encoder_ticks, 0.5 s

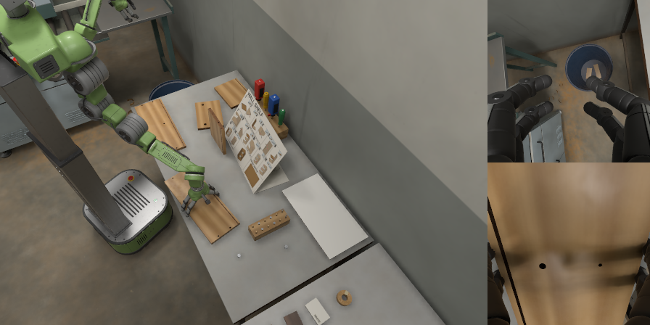R joints 77 -11 68 16 26 -88 139, 171 -599 7, 0 1 -100, -98 18 0, 126, tips 18 -85 139, 18 86 139, -18 86 139, -18 -86 139. L joints 10 -6 86 53 48 -131 95, 598 288 413, 49 9 -87, -45 -83 -34, 40, tips 18 28 147, 18 -28 147, -18 -27 147, -18 28 147. Torso joints 780. Base. Camera -251 -1239 1389, 43 38 -82, 66 -75 0
2929,1926,2823,2231,2340,1049,3627,126,18,-85,139,18,86,139,-18,86,139,-18,-86,139,2164,1980,3032,2654,2592,558,3127,40,18,28,147,18,-28,147,-18,-27,147,-18,28,147,780,0,0,2048

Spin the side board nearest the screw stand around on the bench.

2964,1950,2815,2212,2334,1052,3704,126,18,-73,144,18,66,147,-18,66,147,-18,-63,148,2165,1979,3032,2655,2593,558,3126,40,18,28,147,18,-27,147,-18,-27,146,-18,28,147,780,0,0,2048
